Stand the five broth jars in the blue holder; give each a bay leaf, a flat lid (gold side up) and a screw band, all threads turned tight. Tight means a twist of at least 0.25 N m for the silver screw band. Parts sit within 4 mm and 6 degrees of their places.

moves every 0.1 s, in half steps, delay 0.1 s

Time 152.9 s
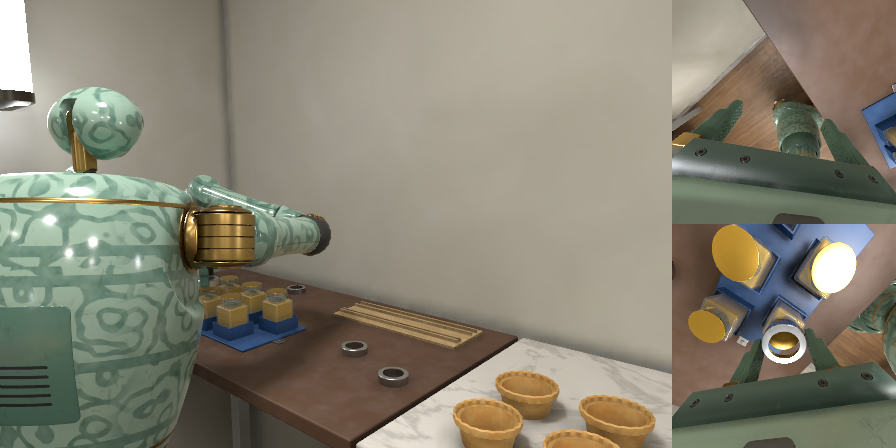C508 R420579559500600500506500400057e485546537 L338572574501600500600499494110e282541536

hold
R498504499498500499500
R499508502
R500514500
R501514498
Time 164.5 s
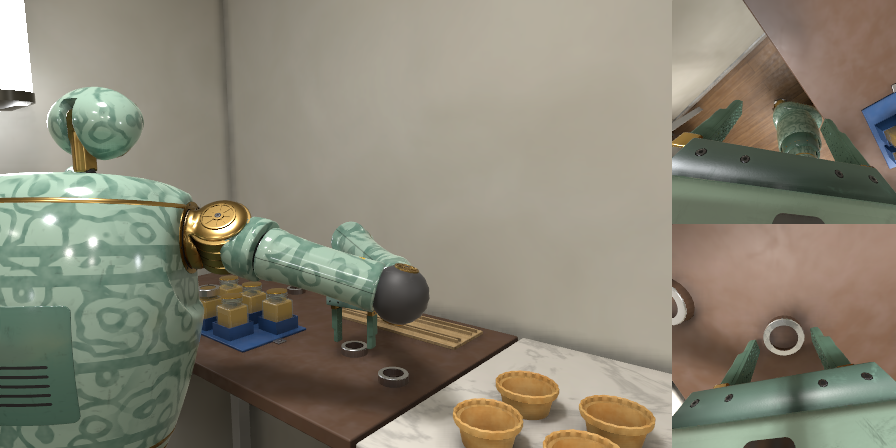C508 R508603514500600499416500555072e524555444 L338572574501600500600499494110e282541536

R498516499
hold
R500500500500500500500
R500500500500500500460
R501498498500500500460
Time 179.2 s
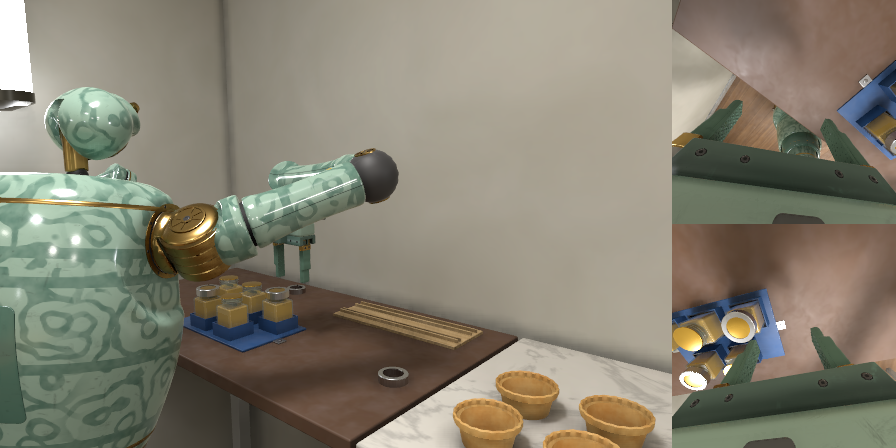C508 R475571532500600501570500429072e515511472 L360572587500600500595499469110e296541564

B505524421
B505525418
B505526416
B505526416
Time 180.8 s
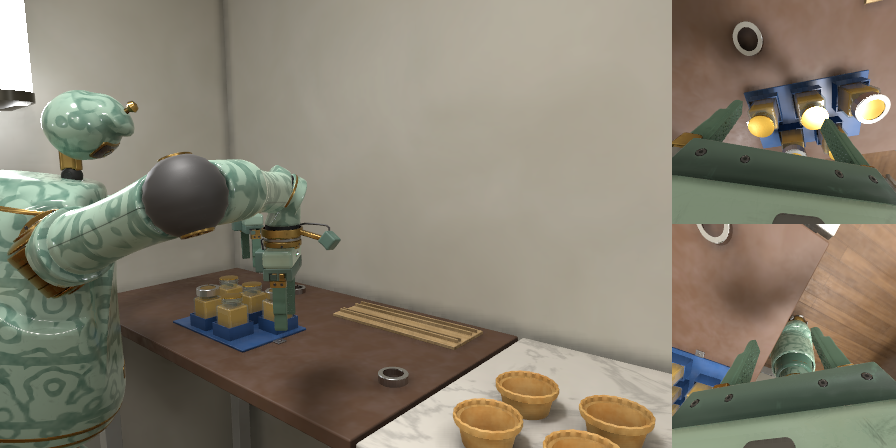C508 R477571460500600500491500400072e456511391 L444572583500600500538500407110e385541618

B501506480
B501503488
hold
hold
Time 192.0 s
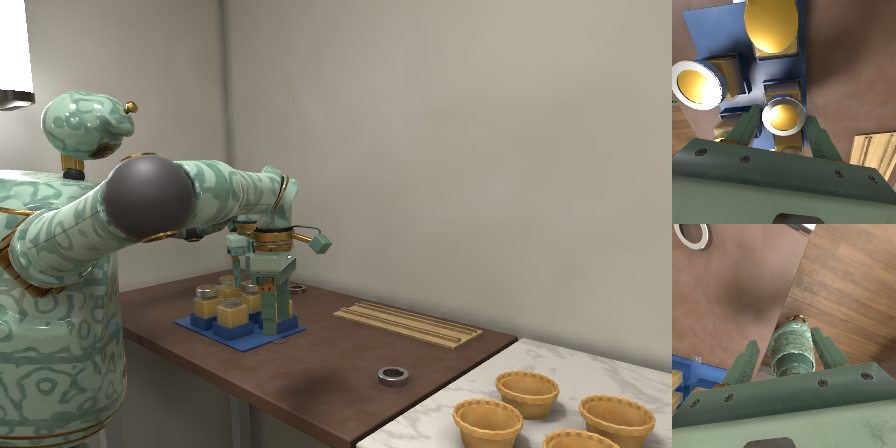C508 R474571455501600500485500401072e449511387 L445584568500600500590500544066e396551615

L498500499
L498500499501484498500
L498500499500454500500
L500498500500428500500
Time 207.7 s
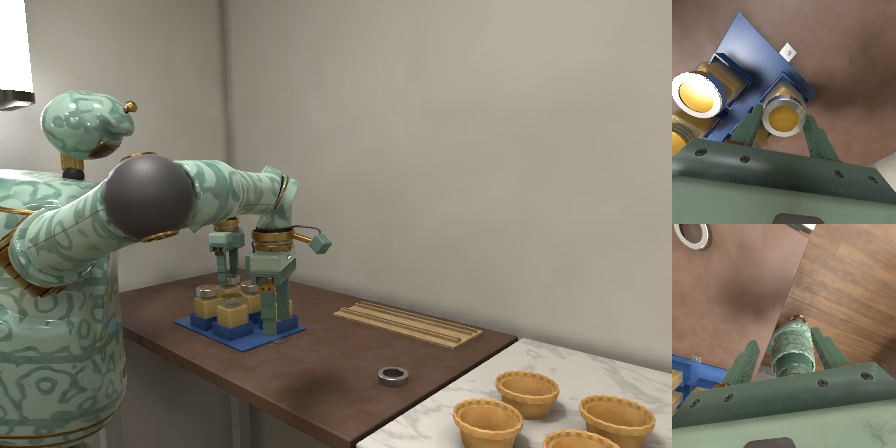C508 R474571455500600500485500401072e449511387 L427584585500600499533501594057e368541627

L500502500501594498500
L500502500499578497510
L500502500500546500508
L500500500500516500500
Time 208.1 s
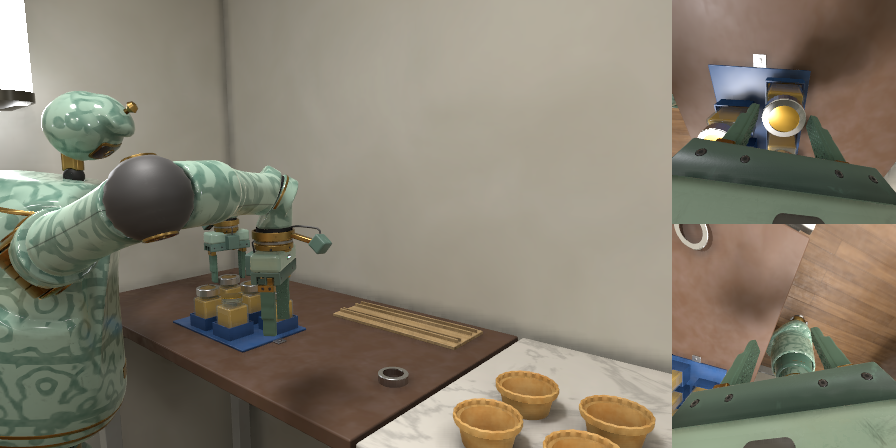C508 R474571455501600500485500401072e449511387 L427584585500600499583500557067e369543627

hold
L498500499500494500500
L498500499500466500500
L498500499500432500500
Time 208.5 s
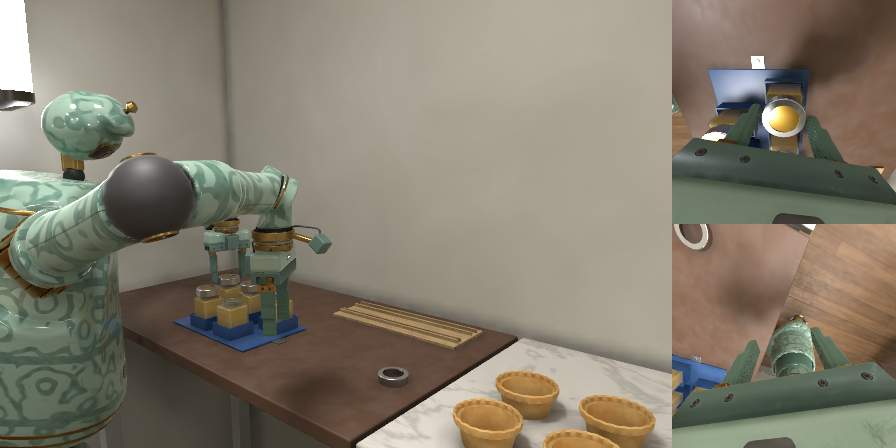C508 R474571455501600500485500401072e449511387 L427585585500600499582501558065e369543627

L500498500500408500500
L500498500500396500500
L500498500500390500500
L498498499499386502500
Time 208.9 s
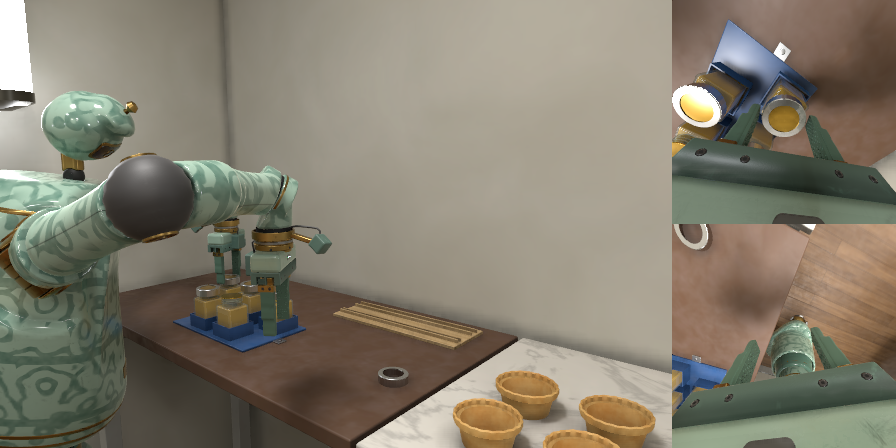C508 R474571455500600500485500401072e449511387 L427584585500600499526501597065e369541627

L498498499499388502500
L500498500500390500500
L499498502502400501500
L497498501499416502500
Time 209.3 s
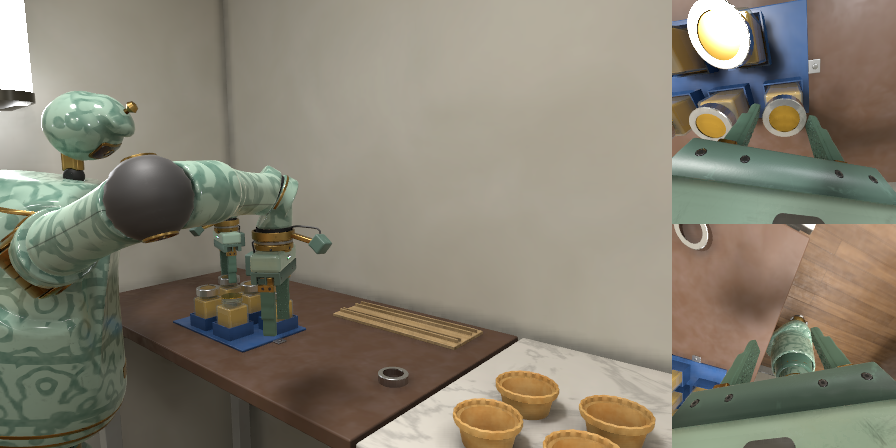C508 R474571455500600500485500401072e449511387 L427584585500600499448501585065e368538627

L498500499500448500500
L500500500
L500498500500498500500
L500498500500500500460
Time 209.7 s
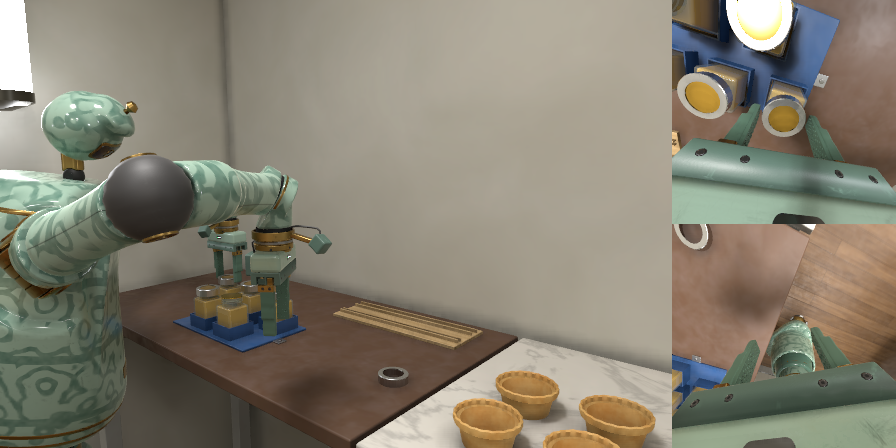C508 R474571455500600500485500401072e450511387 L427584585500600500424501564065e368536627

L498500499500500500460
L498500499500502500490
L498500499500502500490
L498500499500506500490
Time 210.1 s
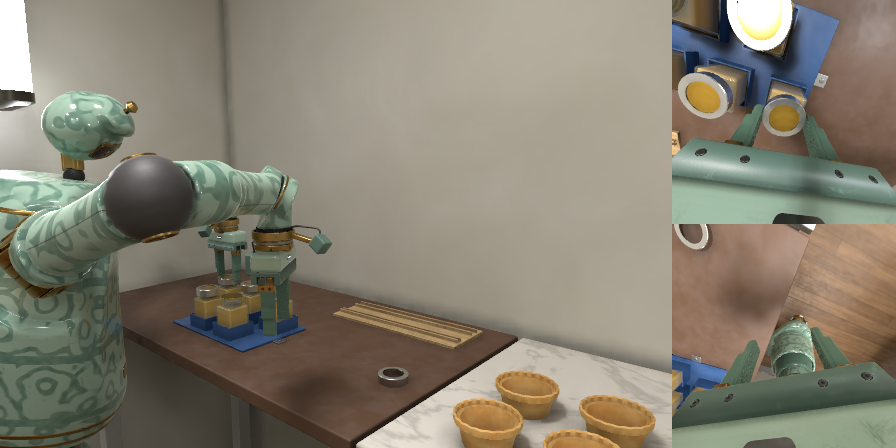C508 R474571455500600500485500401072e449511387 L427584585500600499424501565056e368536627

L498500499500530500500
L498500499500558500500
L500500500500582500500
L500500500500594500500
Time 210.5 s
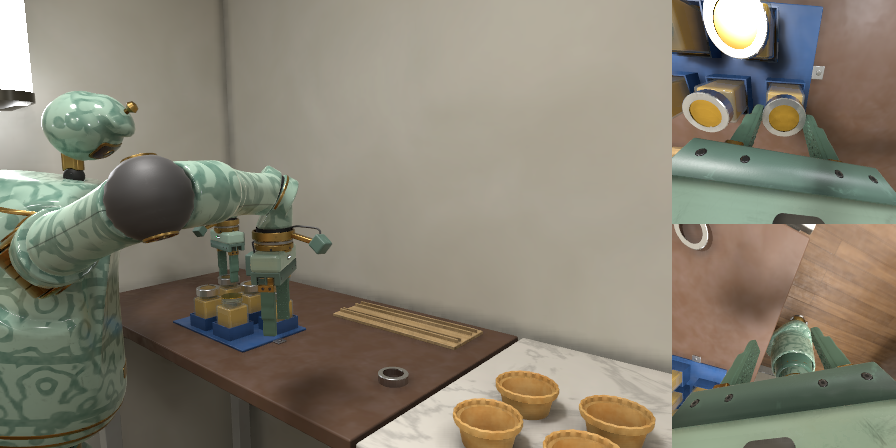C508 R474571455500600500485500401072e449511387 L427584585500600499446501584056e368537627

L498500499501598498500
L498500499501602498500
L500500500500600500500
L500502500500600500500
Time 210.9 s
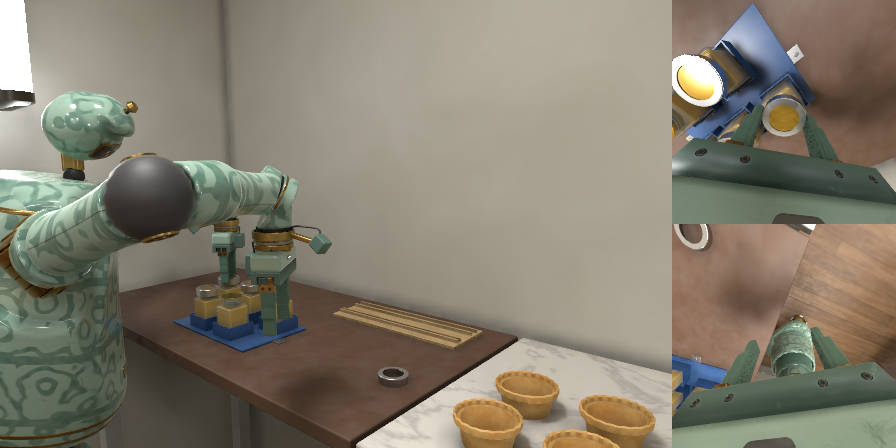C508 R474571455500600500485500401072e449511387 L427584585500600500516500599056e369540627

L498500499499590497500e496508500
L498500499499576497490
L498500499500546500490
L500500500500518500490
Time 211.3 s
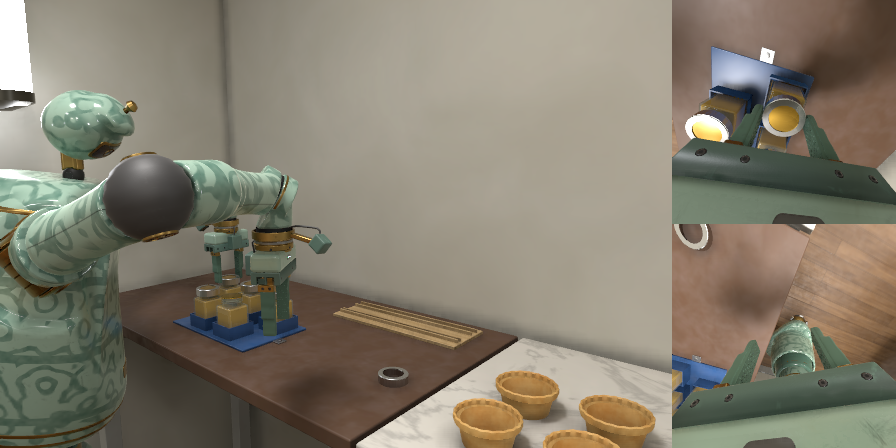C508 R474571455500600500485500401072e449511387 L427584585501600500568500573056e368542627

hold
hold
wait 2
L498500499500504500516
hold
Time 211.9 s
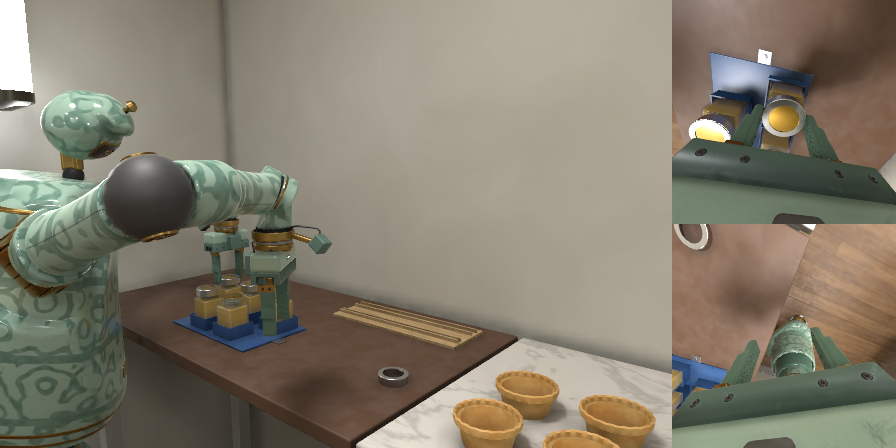C508 R474571455501600500485500401072e449511387 L427584585500600499570500571056e369542627

L500500500500502500500
hold
R505502503500492500500 L499490502
R518508509500478500500 L497476505500498500500
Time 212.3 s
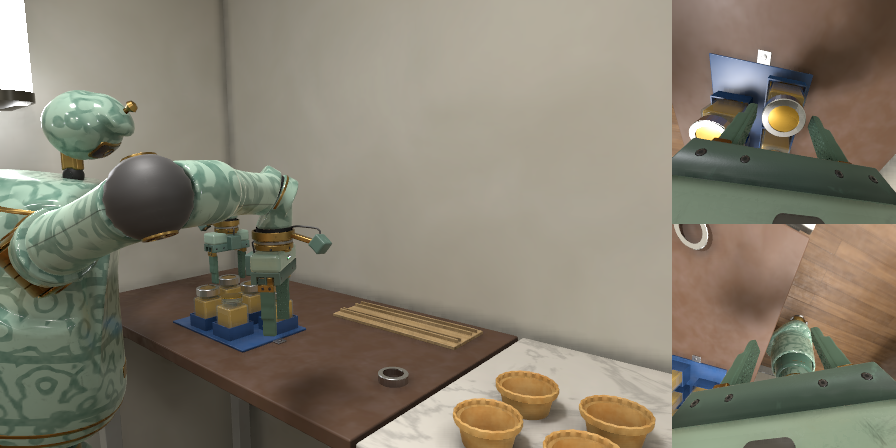C508 R474571455500600500485500401072e449511387 L427585585500600499571500570072e369543627

R539516517500456500500 L489468529500486500500
R560526528500428500500 L478468562500470500500
R576534538500410500500 L468474589500460500500
R582536539498404499500 L467480599500456500500
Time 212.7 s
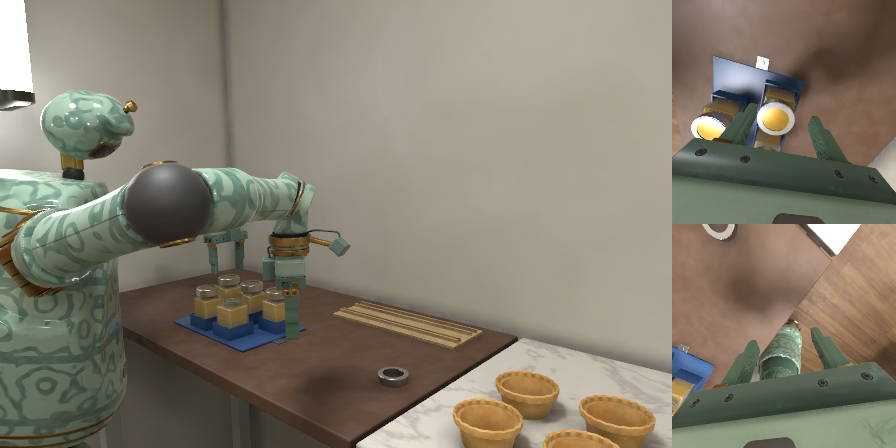C508 R482575459500600500517500401072e455514392 L425579592500600499563500578072e363539628

R586538539499400497500 L466480604499454502500
R586538539501400498500 L464482603501454503500
R588540541501398498500 L464482603502452501500
R585538541501400498500 L467484599502454501500
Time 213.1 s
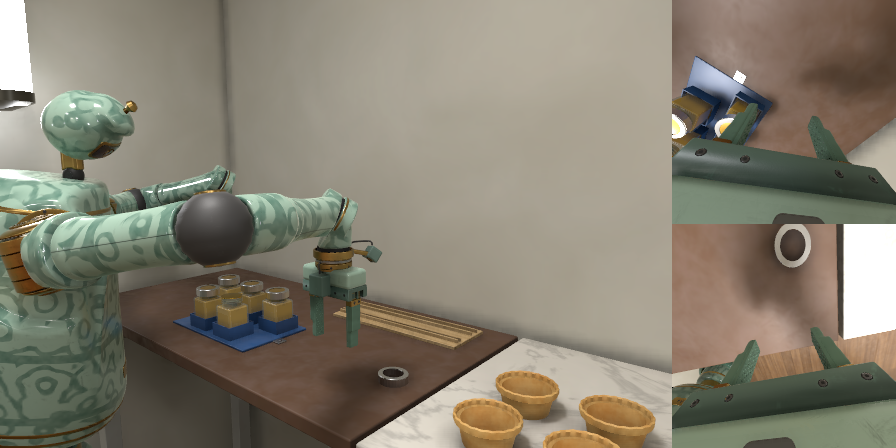C508 R500583467499600500578500437072e464523405 L417575614500600499534501594072e348536628

R585540541499400497500 L471486585502462501500
R582544539499404497500 L479490560503474499500
R566544530499422497500 L489494533503484499500
R543536518501448498500 L494496513
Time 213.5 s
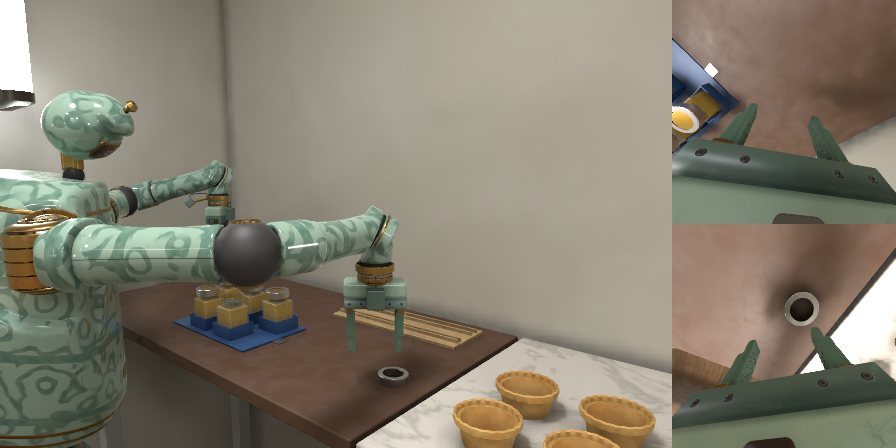C508 R518591476499600500600501504072e470534422 L412572632500600499507501600072e342534627

R522522509501472498500 L497498501
R510508504
R502502501
hold
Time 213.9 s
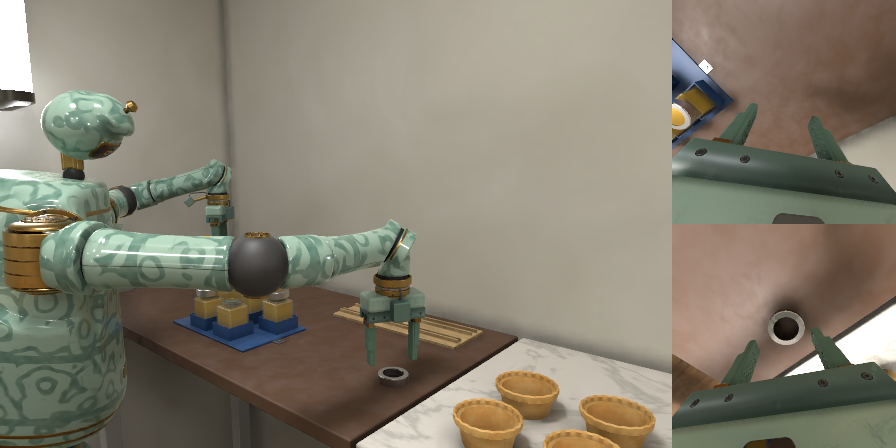C508 R524597478499600500596501529072e471539430 L411572633500600500503500600072e341534627

hold
R501508503
R501520506501500498500
R501530506
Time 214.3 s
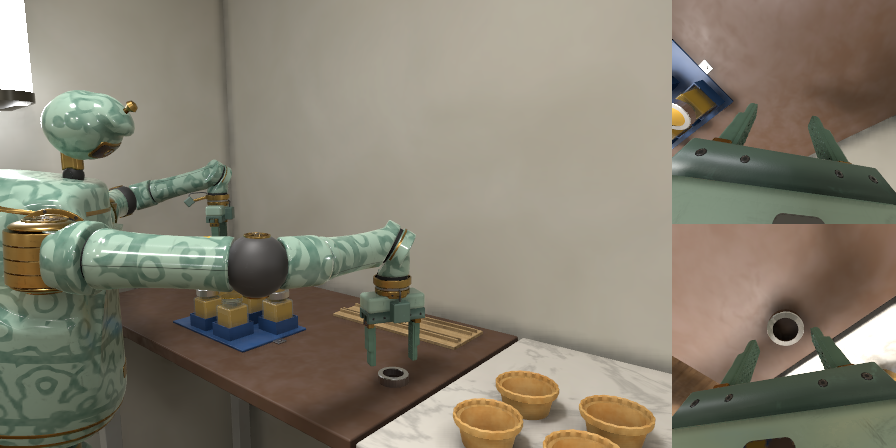C508 R524598478500600500596500529072e471540430 L411572633500600500503500600072e341534627

R502534504
R502532501
R500524500
R497514501
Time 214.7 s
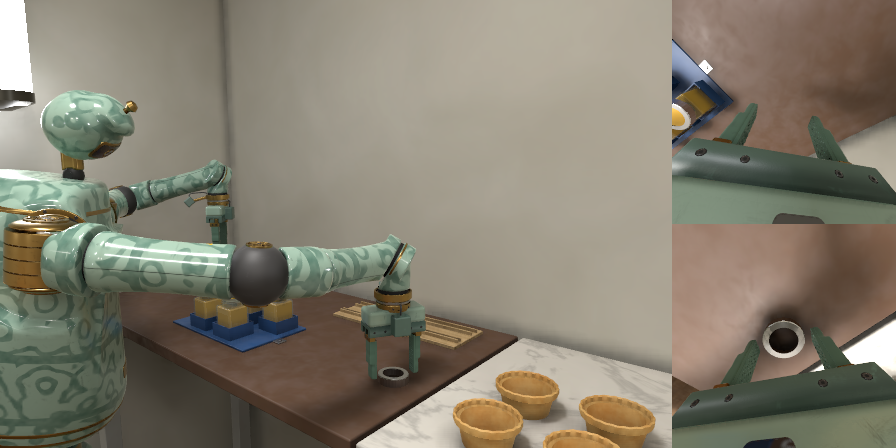C508 R525605479500600500596500529072e470543432 L411572633500600500503500600072e341534627

hold
hold
R500498500500500500460
R500498500500500500460
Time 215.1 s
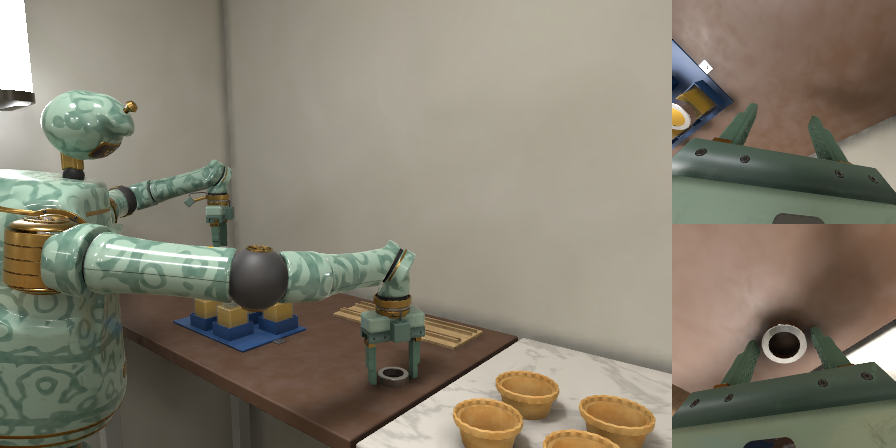C508 R525607479500600500596500529072e470545432 L411572633500600500503500600072e341534627

R498498499500500500460
R498498499501500498490
R499498497501500498490
R500500500500500500490
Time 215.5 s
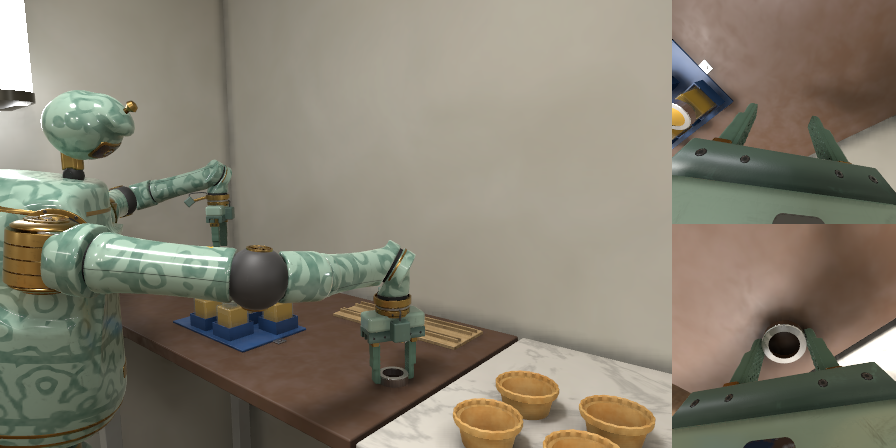C508 R525607479501600501596499529056e470544432 L411572633500600500503500600072e341534627

R500500500
hold
hold
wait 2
R492484505500492500500e502486497
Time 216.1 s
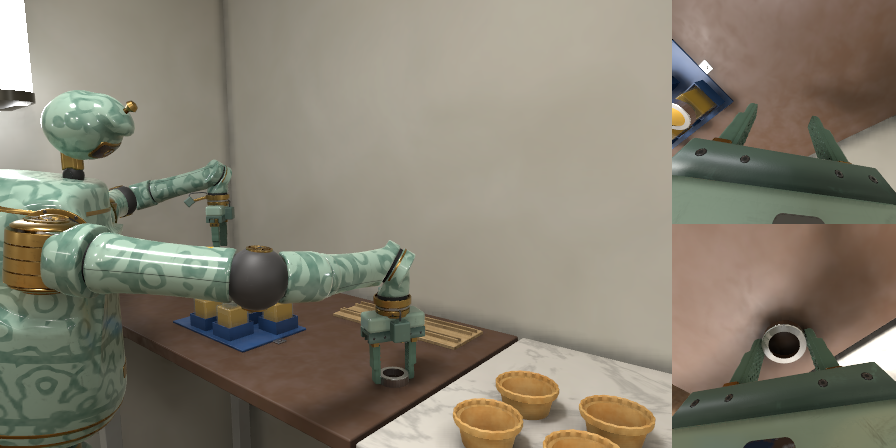C508 R525607479500600501596499529056e470545432 L411572633500600500503500600072e341534627

R480470513500478500500
R455460531498450499500
R431458547498422499500
R417460557499406502500
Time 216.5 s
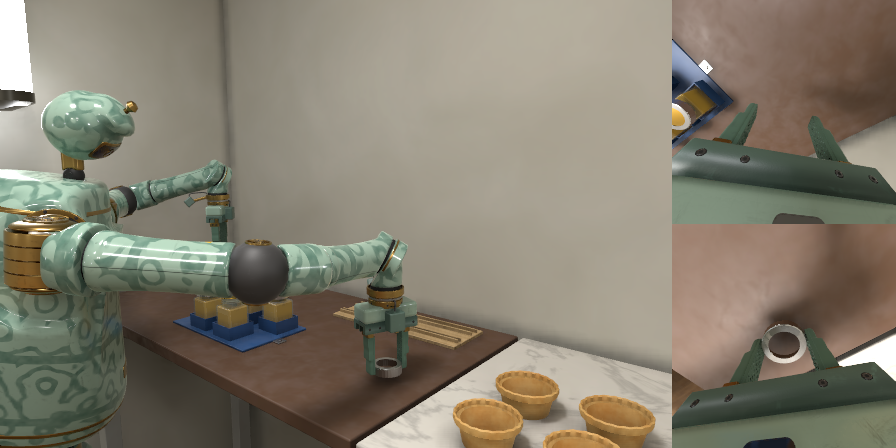C508 R520602483501600500588499547056e470541430 L411572633500600500503500600072e341534627

R413466561499400502500
R409468563499398502500
R408468565499396502500
R408468565499396502500
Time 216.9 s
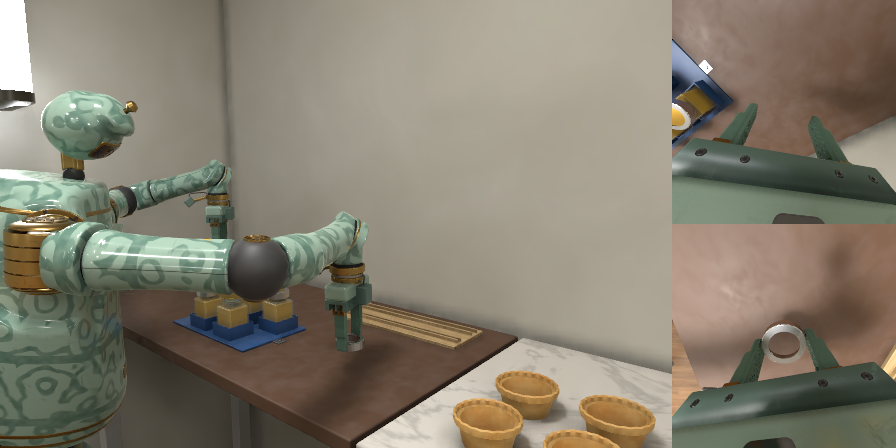C508 R503594495501600500536499593056e471540430 L411572633500600500503500600072e341534627

R412472563499398502500
R409470563499398502500
R409470563499398502500
R409468563500396500500
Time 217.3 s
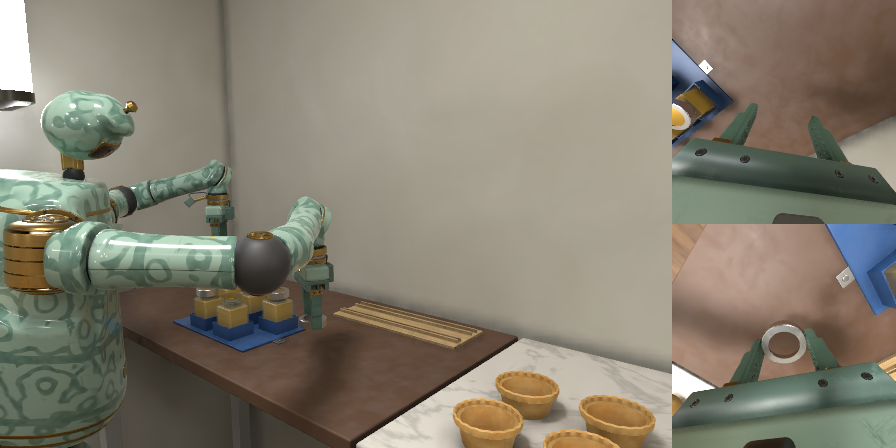C508 R484588509501600500462500593056e471540439 L411572633500600500503500600072e341534627

R412470563500398500500
R412470563500398500500
R410470564499398502500
R412472563499398502500
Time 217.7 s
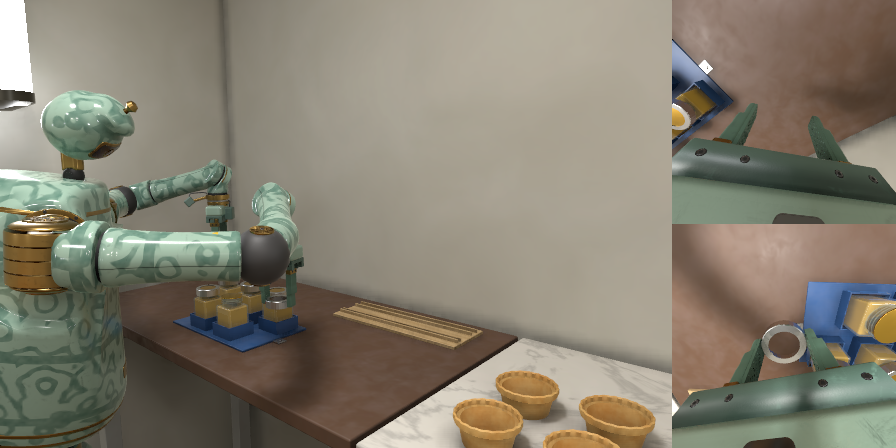C508 R465581523501600500408501540056e469540452 L411572633500600500503500600072e341534627

R410474562500398500500
R411484560500400500500
R417496557500406500500
R442512540500434500500
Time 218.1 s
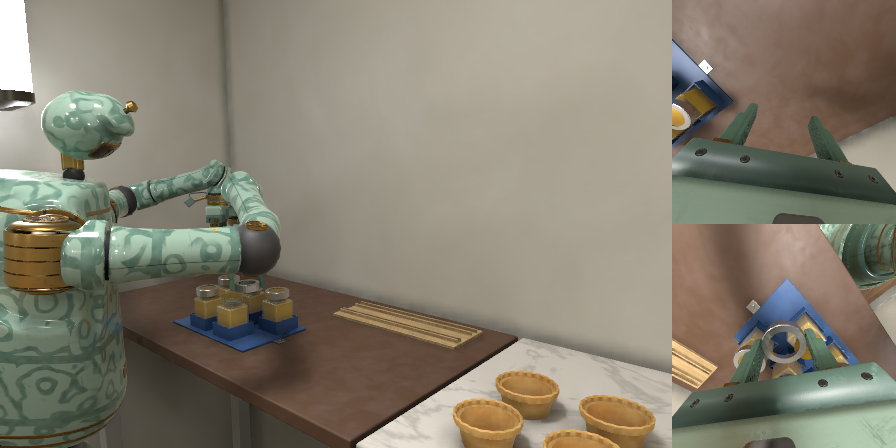C508 R446576537501600500406501466056e463541469 L411572633500600500504500600072e341534627

R468522520500464500500
R489516507502488501500
R497506501
R500500500500500500500
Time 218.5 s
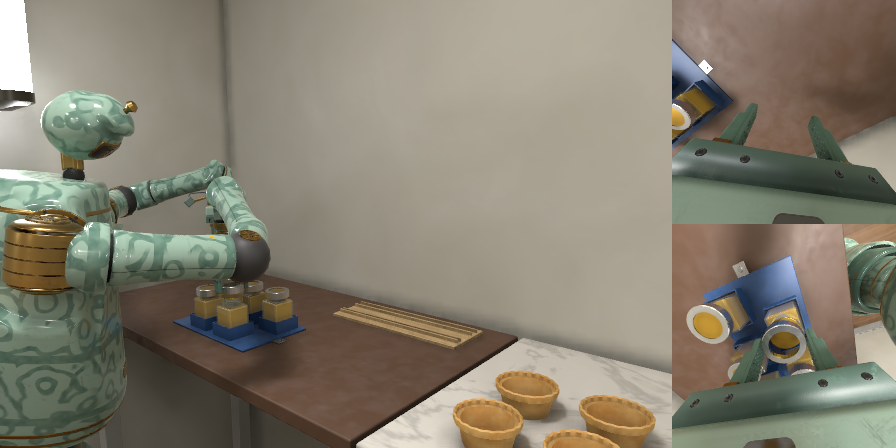C508 R438579543501600500422501437056e458546477 L411572633500600500504500600072e341534627

hold
hold
R499504494
R498508492498500499500
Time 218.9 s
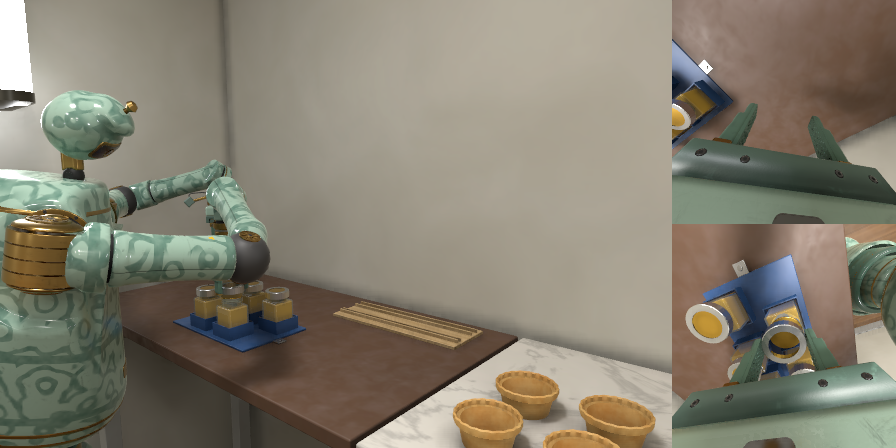C508 R438579543500600500422500437056e458546477 L411572633500600500503500600072e341534627

R498512492
R499512497
R498510499
hold
